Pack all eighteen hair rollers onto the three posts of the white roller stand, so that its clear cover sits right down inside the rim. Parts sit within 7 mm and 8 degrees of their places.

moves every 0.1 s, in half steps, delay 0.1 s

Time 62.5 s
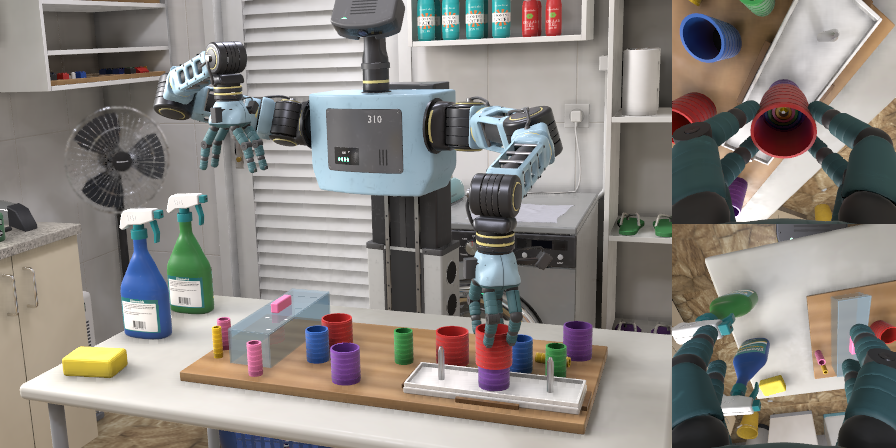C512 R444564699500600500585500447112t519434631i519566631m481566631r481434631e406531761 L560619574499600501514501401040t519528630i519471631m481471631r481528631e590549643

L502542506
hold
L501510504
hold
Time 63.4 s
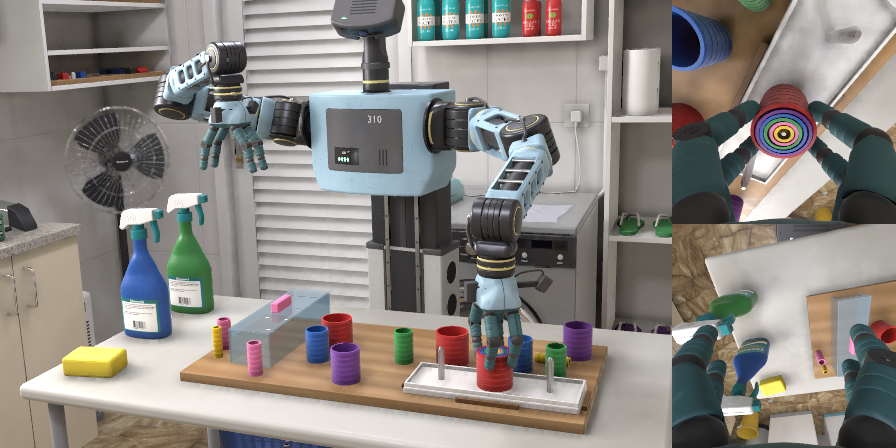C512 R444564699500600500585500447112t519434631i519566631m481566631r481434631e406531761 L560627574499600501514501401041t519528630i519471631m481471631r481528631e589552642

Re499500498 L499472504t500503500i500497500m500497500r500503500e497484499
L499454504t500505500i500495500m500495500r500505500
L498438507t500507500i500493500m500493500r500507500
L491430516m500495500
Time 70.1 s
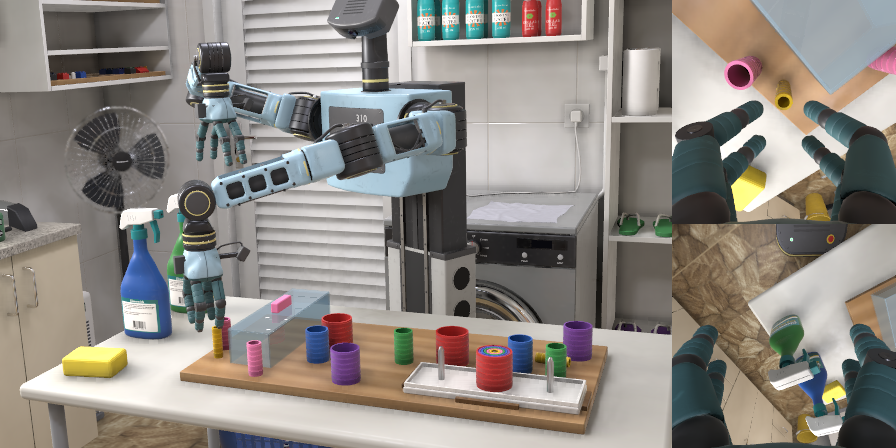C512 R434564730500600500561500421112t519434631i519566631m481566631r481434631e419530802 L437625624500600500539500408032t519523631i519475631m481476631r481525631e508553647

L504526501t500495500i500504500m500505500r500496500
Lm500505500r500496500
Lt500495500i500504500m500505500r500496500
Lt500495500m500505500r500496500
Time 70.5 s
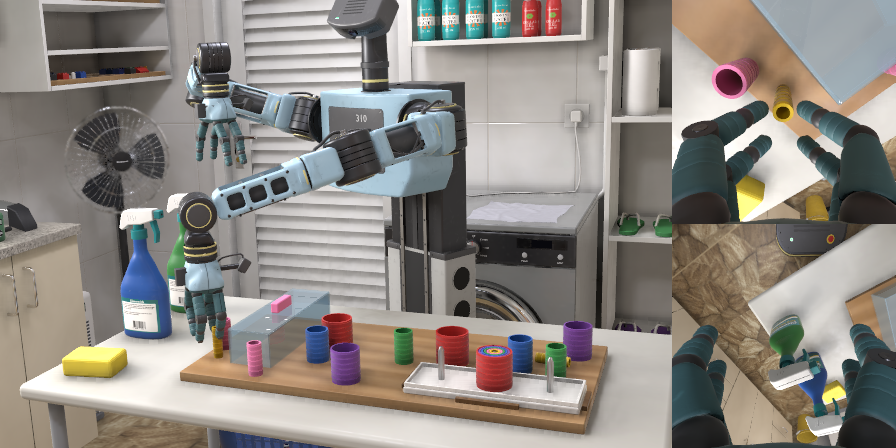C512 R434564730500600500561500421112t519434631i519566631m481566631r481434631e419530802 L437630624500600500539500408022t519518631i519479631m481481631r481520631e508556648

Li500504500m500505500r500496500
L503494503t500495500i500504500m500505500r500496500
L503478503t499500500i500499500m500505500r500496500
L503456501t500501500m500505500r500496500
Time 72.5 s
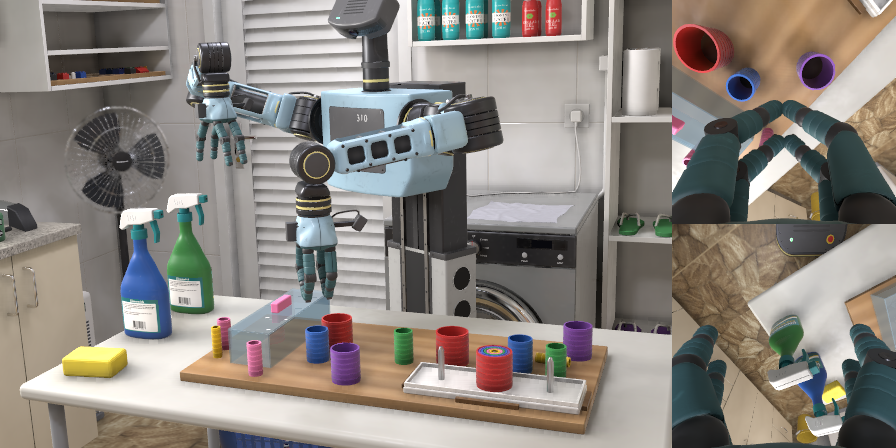C512 R434564730500600500561500421112t519434631i519566631m481566631r481434631e419531802 L492606600499600500525500403000t519505632i519492632m481494632r481507632e563541629

L652500444499508498500i500504498r500493497
L653502445499510498500i500505498m500507497
L652500444501510497500
L652500444501510497500m500506497
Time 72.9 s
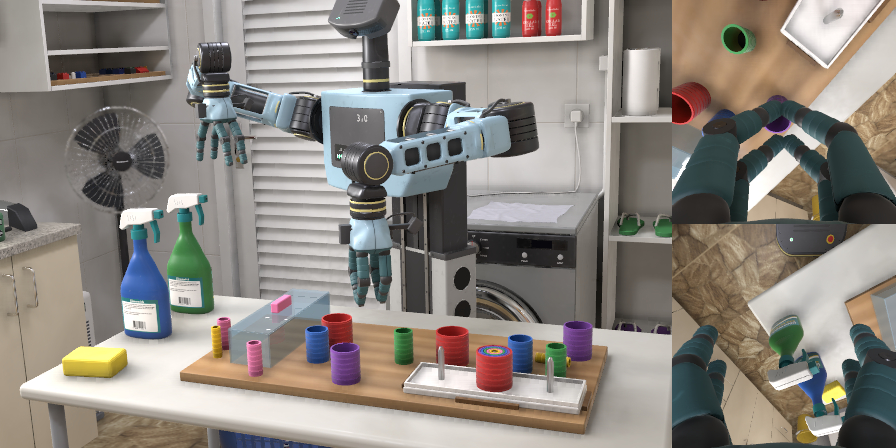C512 R434564730500600500561500421112t519434631i519566631m481566631r481434631e419531802 L514606591499600500521500402000t519504631i519492631m481494632r481506632e580544632

L652500444499508498500
L652500444499508498500
L653500445499508498500i500504498r500494497
L653500445499510498500
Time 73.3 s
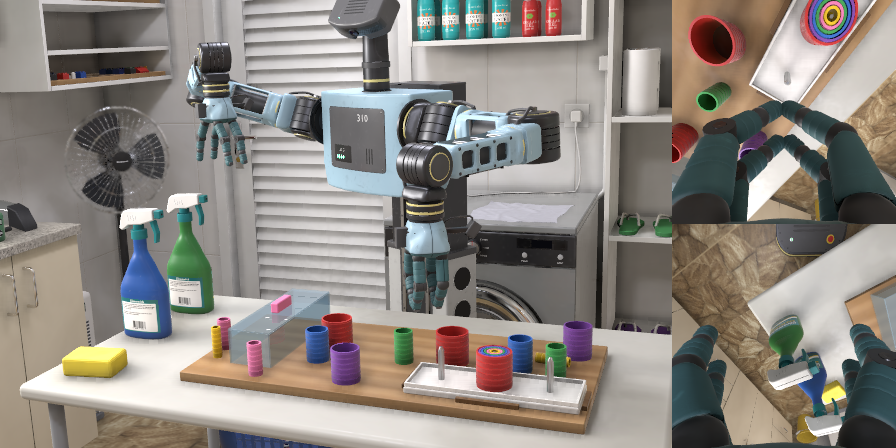C512 R434564730500600500561500421112t519434631i519566631m481566631r481434631e419531802 L537606581499600500516500401000t519504631i519492631m481494631r481506632e590549637

L653502445499510498500
L648504445499510498500t500497499
L636510451499508498500m500505498
L618514457499508498500r500495497
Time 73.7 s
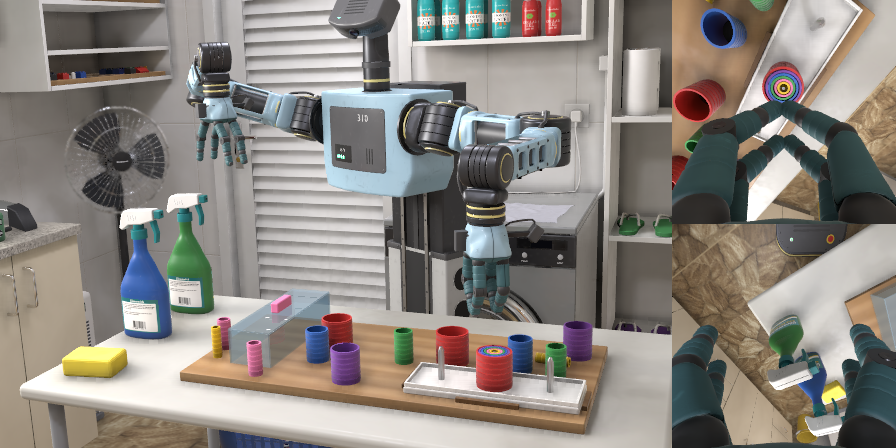C512 R434564730500600500561500421112t519434631i519566631m481566631r481434631e419531802 L559606572499600501511501401000t519504631i519491631m481494631r481506632e595551640

L587518470497508499500
L559518482m500505497
L533514491497504497500t500498499i500504498
hold
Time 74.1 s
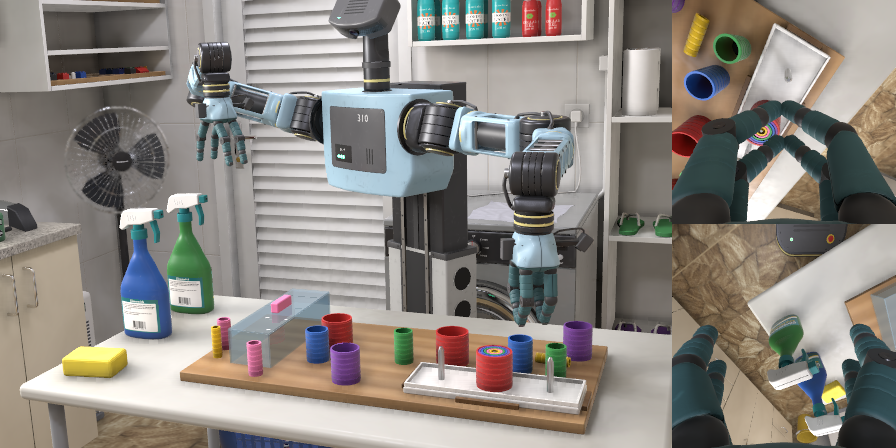C512 R434564730500600500561500421112t519434631i519566631m481566631r481434631e419531802 L574609566499600501507501400000t519504631i519491631m481494631r481507631e595551640

L506502500499502498500m500504498
Lr500495498
hold
hold
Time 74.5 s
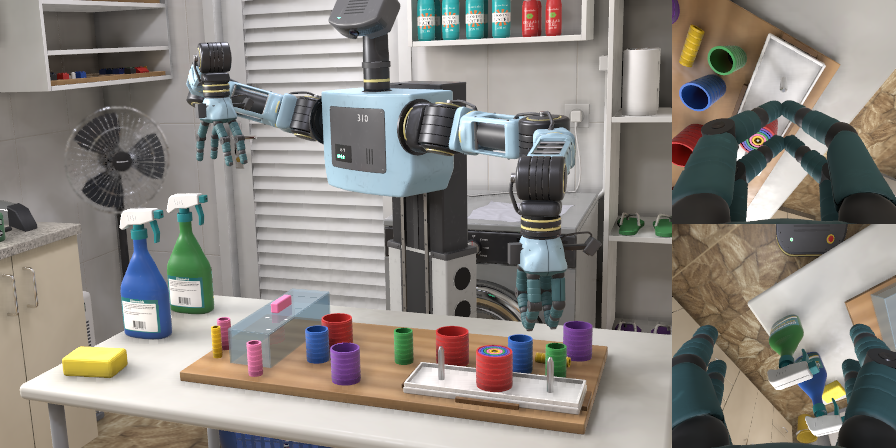C512 R434564730500600500561500421112t519434631i519566631m481566631r481434631e419531802 L576610565500600500506500400000t519504631i519491631m481494631r481506631e594551639

L479498512500498500500t500498499i500503498m500504498r500496498
L455498522500494500500t500505499i500498499m500497499r500503499
L417498537500492500500t500516500i500488500m500485500r500515500
L392498548500490500500t500521501i500481501m500477501r500522501
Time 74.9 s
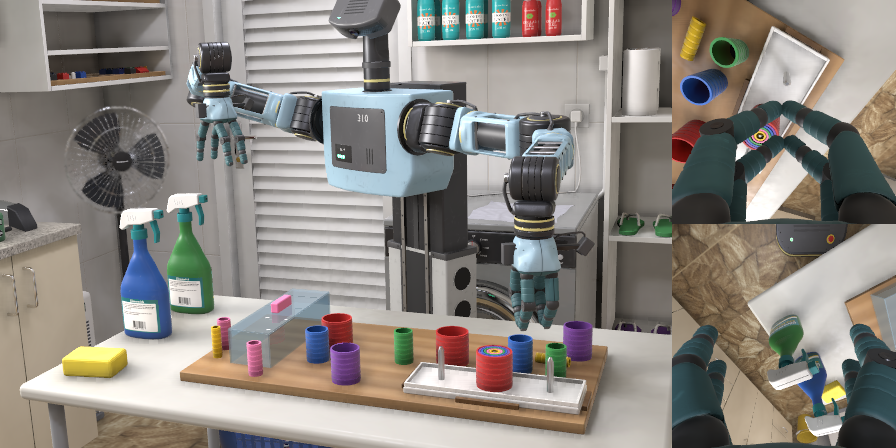C512 R434563730500600500561500421112t519434631i519566631m481566631r481434631e419531802 L572610566500600500507500400000t519507630i519490630m481492630r481508631e595551640

L371498555500492500500t500519501m500480501r500520501
L364498560500490500500m500488500r500512500
L360498561501492502500t500504500
L358498561501490502500m500499500r500501500
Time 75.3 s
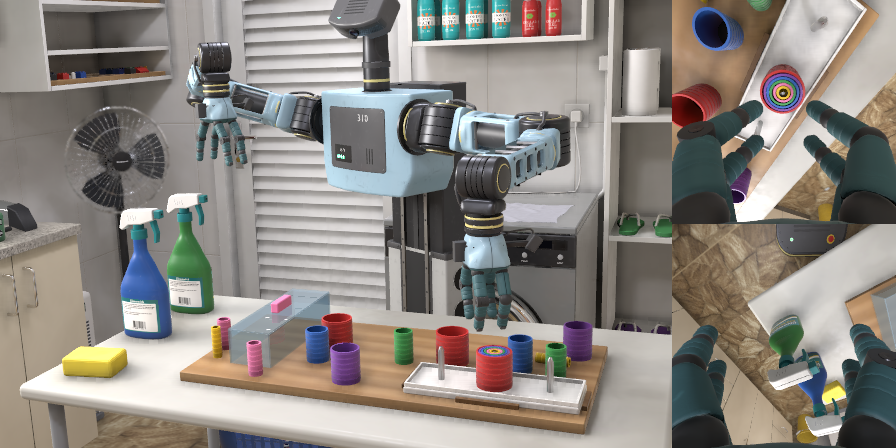C512 R434564730500600500561500421112t519434631i519566631m481566631r481434631e419531802 L554610574501600500512499401038t519528632i519473631m481472631r481528632e595551639

L358498561501492502500
L356498562501492502500m500501500r500499500
L356498562501492502500
L356498562501490502500e429480467
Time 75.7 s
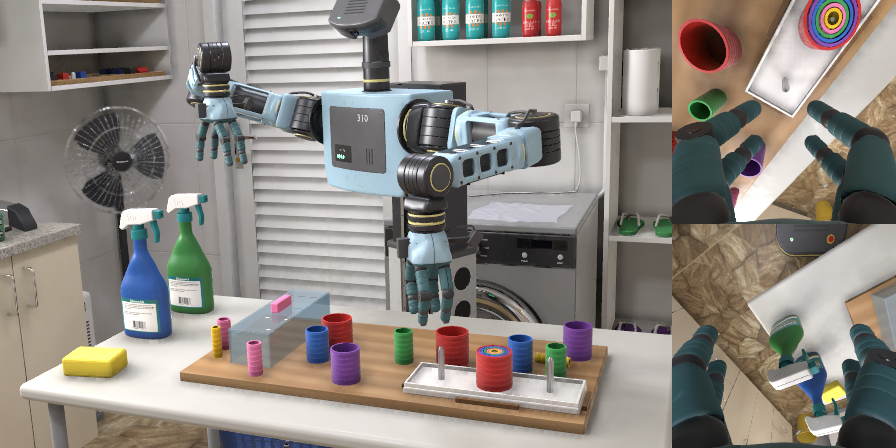C512 R434564730500600500561500421112t519434631i519566631m481566631r481434631e419531802 L532610583501600499516499401039t519528632i519472631m481472631r481528632e589549636

L358498560501490502500i500501500m500501500r500499500e419474467
L358498560501490502500e413474469
L360498559501492502500
L360498561501492502500
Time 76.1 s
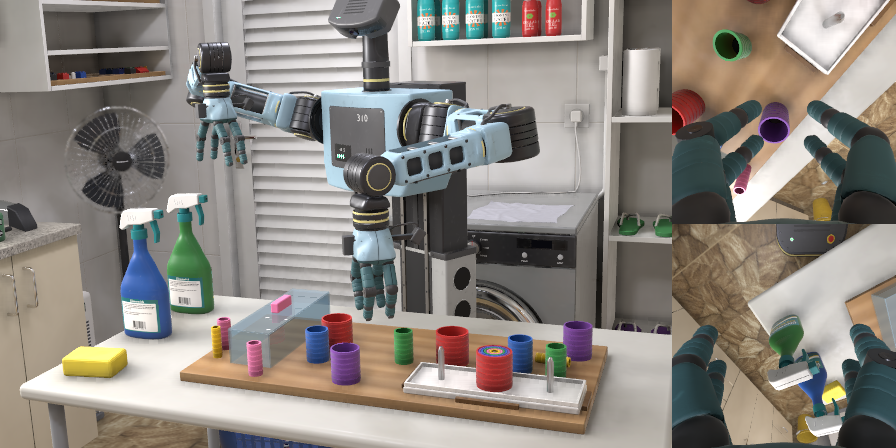C512 R434564730500600500561500421112t519434631i519566631m481566631r481434631e419530802 L510611593501600500521499402039t519528632i519473631m481472631r481528632e578546631

L360496561501492502500
L358498561501490502500
L358498561501490502500
L358498560501492502500
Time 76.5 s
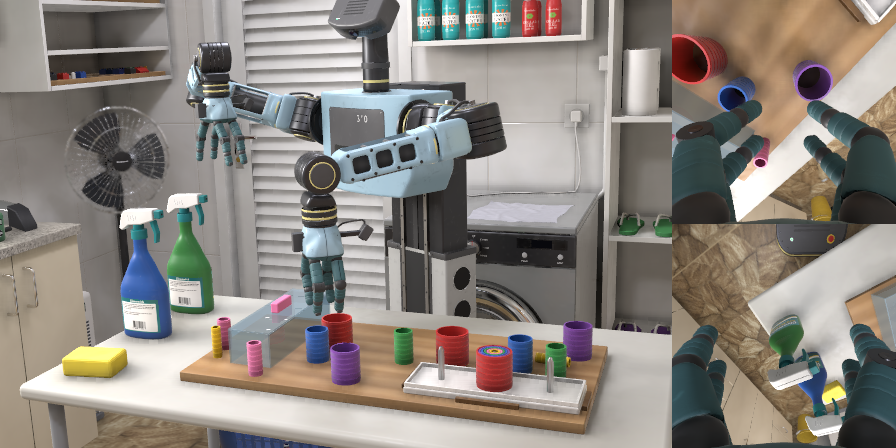C512 R434564730500600500561500421112t519434631i519566631m481566631r481434631e419531802 L489610602501600500526500403038t519528632i519473631m481473631r481528632e562543628

L360498561501492502500
L360498559499492503500
L360500561499490503500
L358502560499490503500
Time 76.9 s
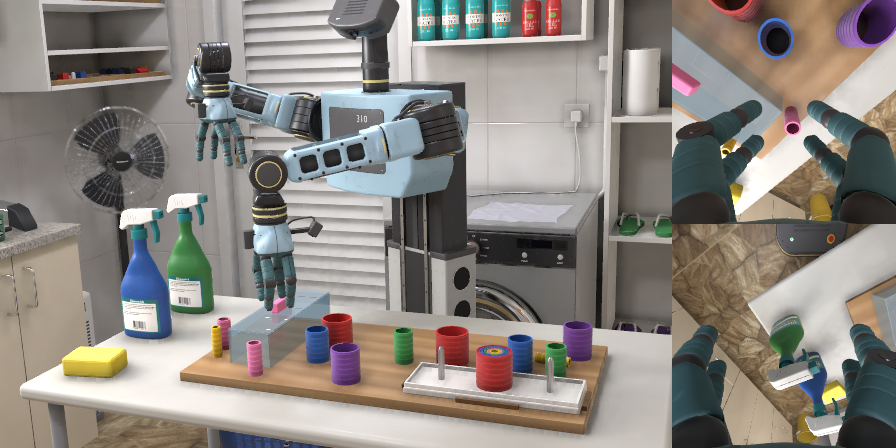C512 R434564730500600500561500421112t519434631i519566631m481566631r481434631e419531802 L468610611501600500530500405038t519528632i519473631m481473631r481528632e544543629

L360510559499492503500
L365524557499492503500
L384544550499492503500
L409560542499490503500
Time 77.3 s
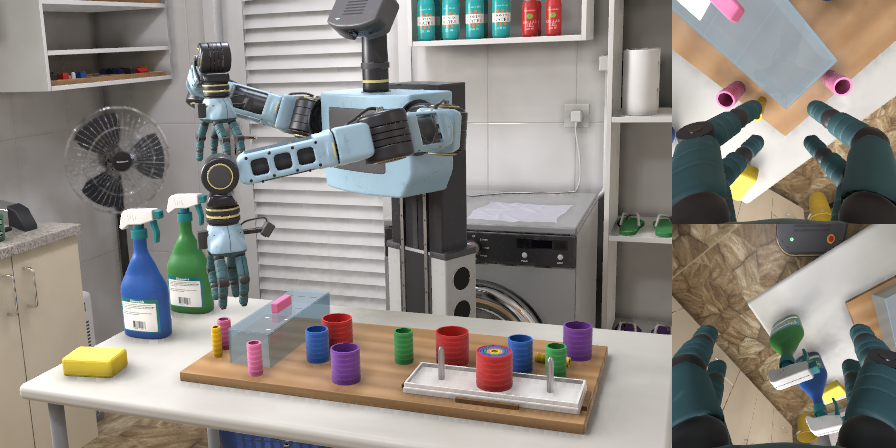C512 R434564730500600500561500421112t519434631i519566631m481566631r481434631e419531802 L447612620501600500535500406038t519528632i519473631m481473631r481528632e523545636

L440562527
L467554515499494503500
L487536506498496501500
hold
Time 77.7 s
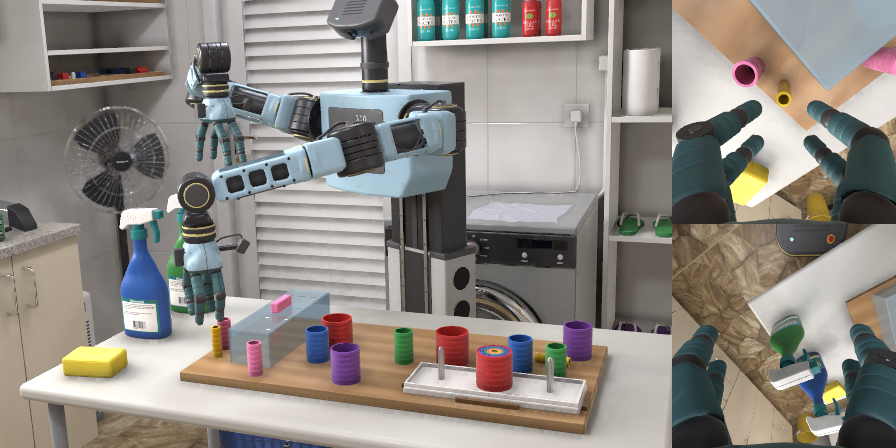C512 R433564730500600500561500421112t519434631i519566631m481566631r481434631e419531802 L437621625500600501539500408038t519528632i519473631m481473631r481528632e510552646

hold
hold
hold
hold
L504516499t500494500i500506500m500505500r500494500
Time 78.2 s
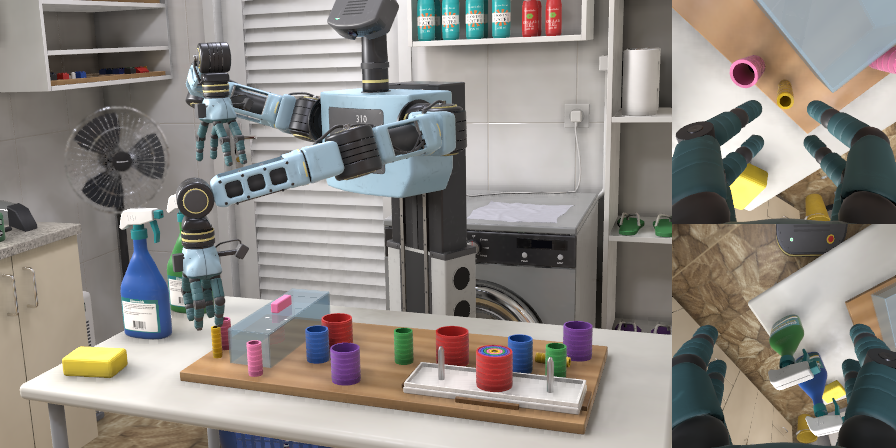C512 R434564730500600500561500421112t519434631i519566631m481566631r481434631e419531802 L436623625500600500539500408038t519528632i519473631m481473631r481528632e508553647

L504532499
L504540499t500494500i500506500m500505500r500494500
L504538501t500494500i500506500m500505500r500494500
L504526501t500494500i500506500m500505500r500494500
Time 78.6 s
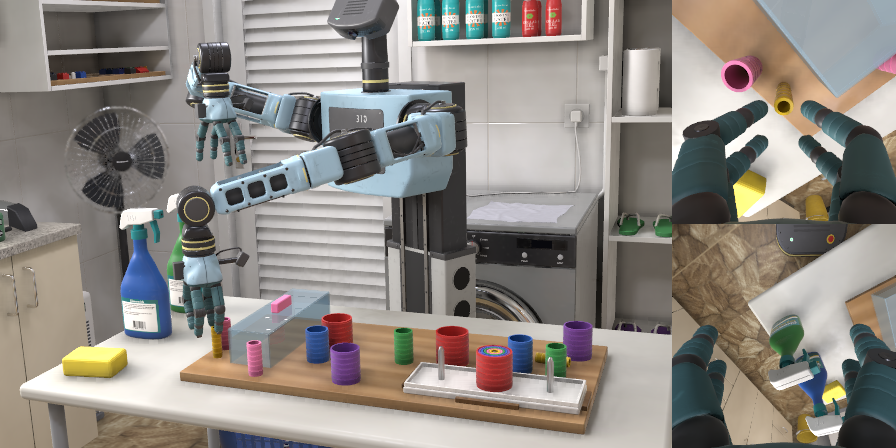C512 R434564730500600500561500421112t519434631i519566631m481566631r481434631e419531802 L436627624500600500539500408026t519521632i519479631m481477631r481522632e508555648

Lt500494500i500506500m500505500r500494500
Lt500494500i500506500m500505500r500494500
Lt500494500i500506500m500505500r500494500
Lt500499500i500501500m500505500r500494500
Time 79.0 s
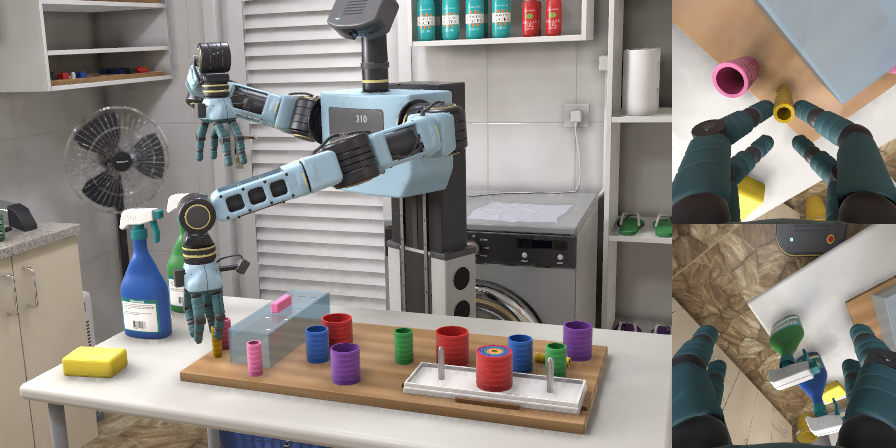C512 R434564730500600500561500421112t519434631i519566631m481566631r481434631e419531802 L436630624500600500539500408015t519515632i519484632m481483631r481515632e507557649

Lt500500499i500501499m500505500r500494500
Lm500505500r500494500
Lm500505500r500494499
Lm500505500r500495500
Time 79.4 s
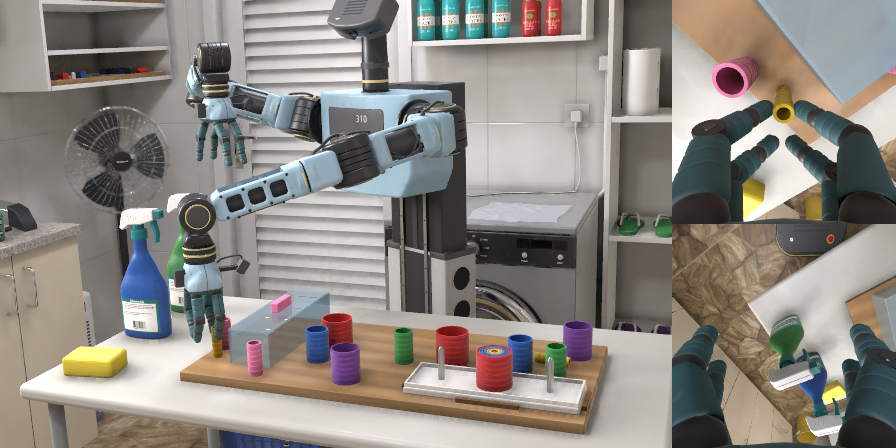C512 R434564730500600500561500421112t519434631i519566631m481566631r481434631e419531802 L436630624500600500539500408015t519515631i519484632m481489631r481508632e507557649

Lm500505500
Lm500505500r500498500
Lt500496499i500507498m500505498r500494497
Lt500492497i500513495m500511494r500488494
L503490501t500488495i500518492m500515491r500483490
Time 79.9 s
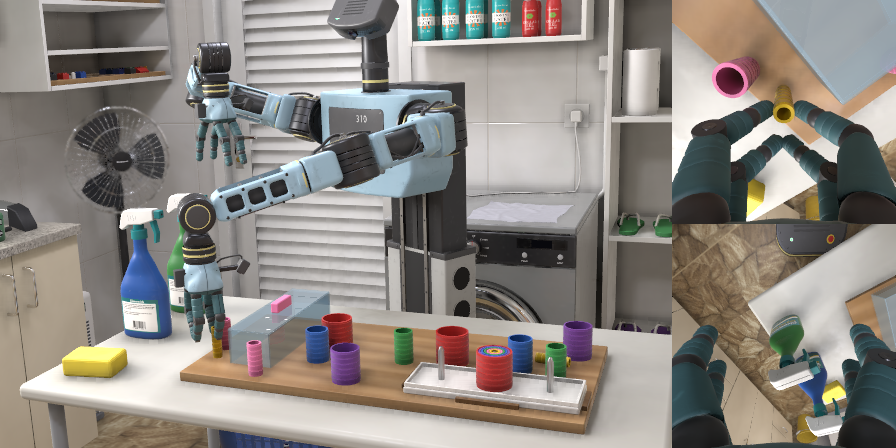C512 R434564730500600500561500421112t519434631i519566631m481566631r481434631e419531802 L436630624500600500539500408014t519515631i519485631m481492632r481505631e507557649

L503480503i500517493r500484491
L503464503m500515492
L504448501
L504434501
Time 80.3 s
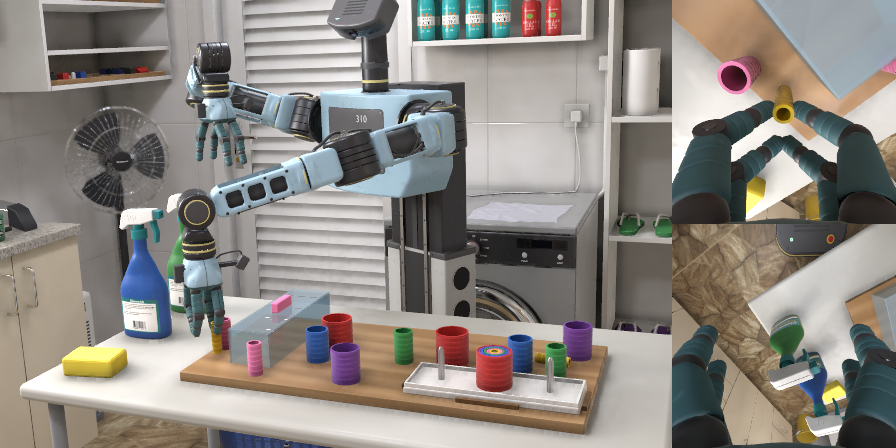C512 R434564730500600500561500421112t519434631i519566631m481566631r481434631e419531802 L436627624500600500539500408012t519514630i519485631m481493630r481504631e508556648

L504422501
L505418502
L503422503
L503444503
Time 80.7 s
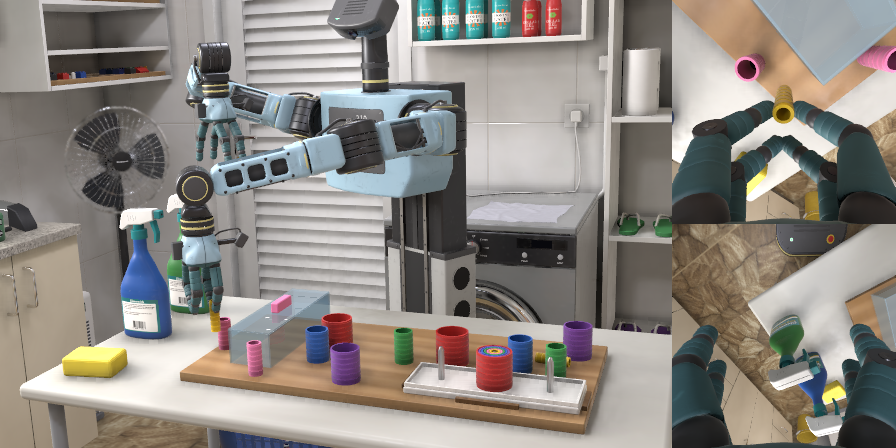C512 R434564730500600500561500421112t519434631i519566631m481566631r481434631e419531802 L436616624500600500539500408012t519514630i519485631m481493630r481504631e509550646

hold
hold
hold
hold
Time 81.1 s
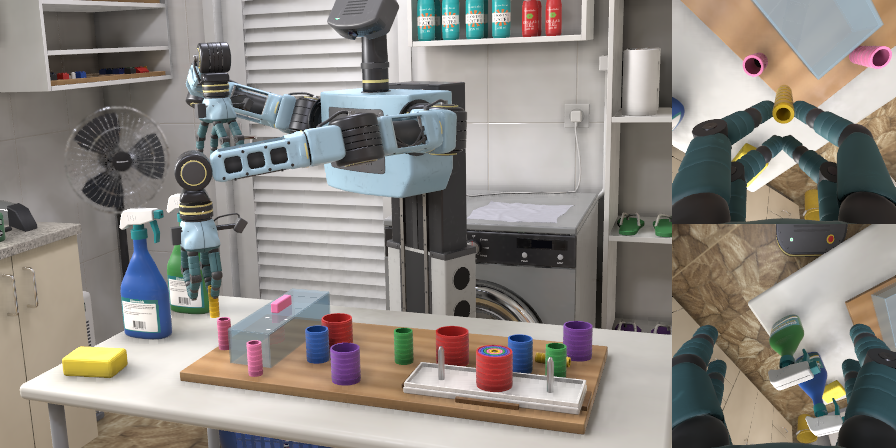C512 R434564730500600500561500421112t519434631i519566631m481566631r481434631e419531802 L436611624500600500539500408012t519514630i519485631m481493630r481504631e510547646

hold
L520488495500502500500
L540478488501506502500
L575474472501510502500e575472447
L606478459500512500500e606468438
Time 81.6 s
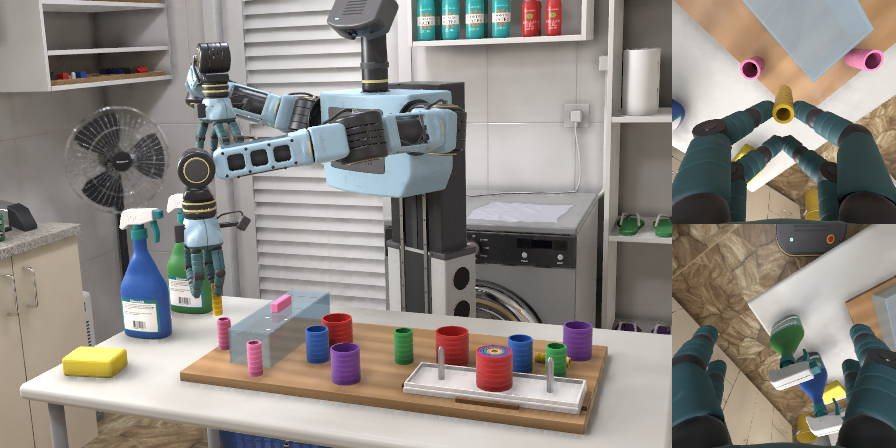C512 R433564730500600500561500421112t519434631i519566631m481566631r481434631e419531802 L439609623500600500538500407012t519514630i519485631m481493630r481504631e512546644

L629484451502512499500
L641490447502512499500
L642494447502510499500
L642498447502510499500
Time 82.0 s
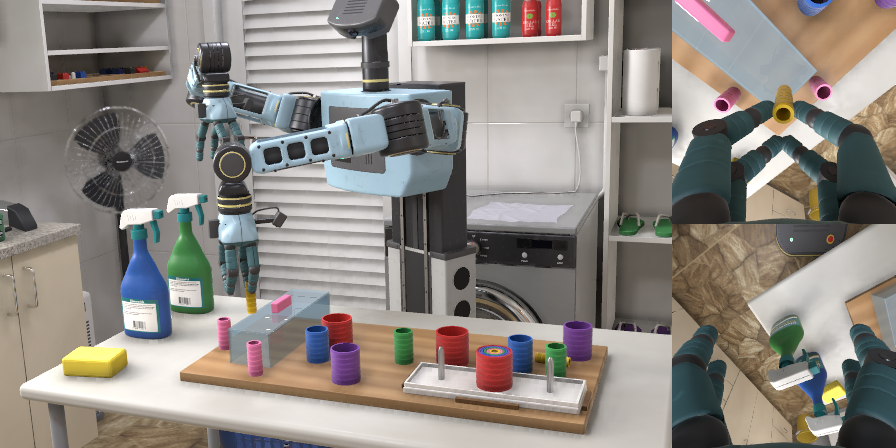C512 R434564730500600500561500421112t519434631i519566631m481566631r481434631e419531802 L457606615499600499532500405012t519514630i519485631m481493630r481504631e529542634

L643498449501510497500
L643500449501512497500
L645500448501512497500
L642500447502512499500
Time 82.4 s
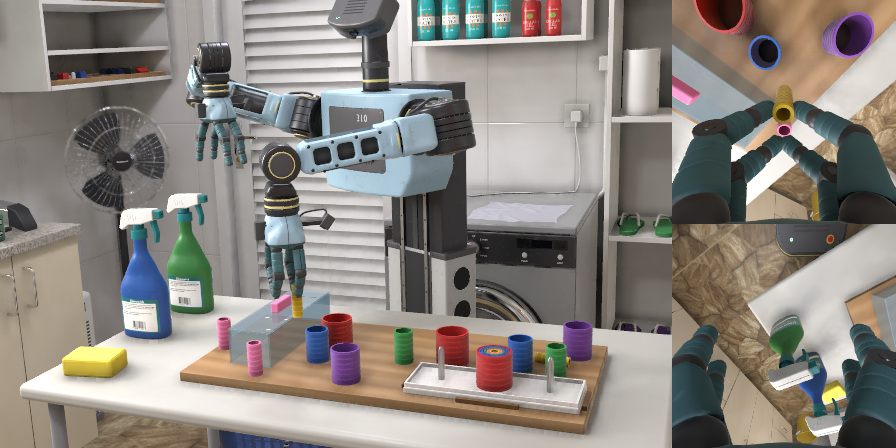C512 R434564730500600500561500421112t519434631i519566631m481566631r481434631e419531802 L478606607499600500527500404012t519514630i519485631m481493630r481504631e549542628

L642500447500512500500
L642500447499512498500
L642498447499512498500
L642498447499512498500
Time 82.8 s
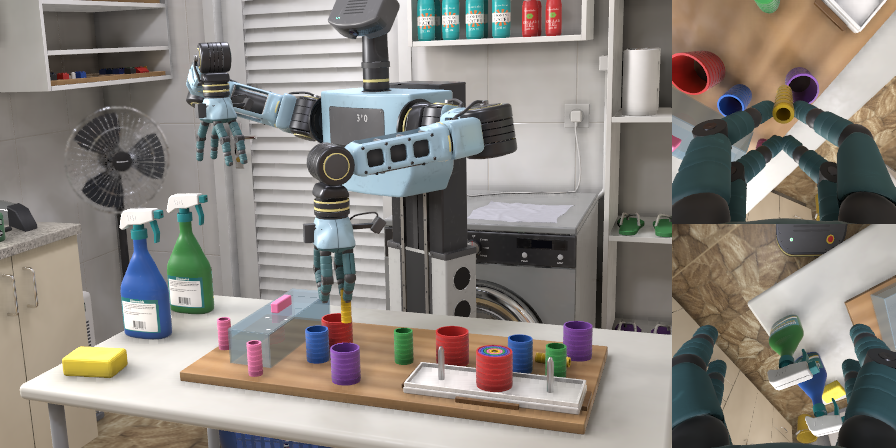C512 R434564730500600500561500421112t519434631i519566631m481566631r481434631e419531802 L499607597499600500521500402012t519514630i519485631m481493630r481504631e568544629

L642498447499510498500
L642500447499510498500
L642500447499510498500
L642500447499512498500
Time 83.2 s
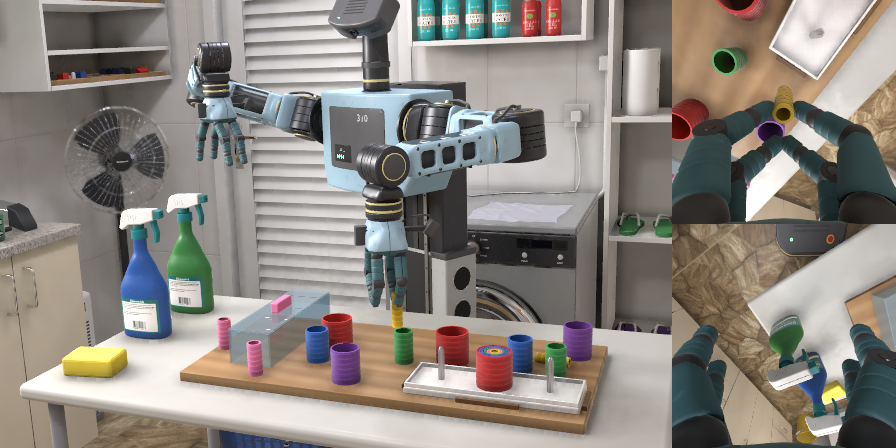C512 R434564730500600500561500421112t519434631i519566631m481566631r481434631e419531802 L520606588499600500515500401012t519514630i519485631m481493630r481504631e582547633

L641498449501512497500
L641498449499512498500
L641498449499512498500
L641498447499510498500
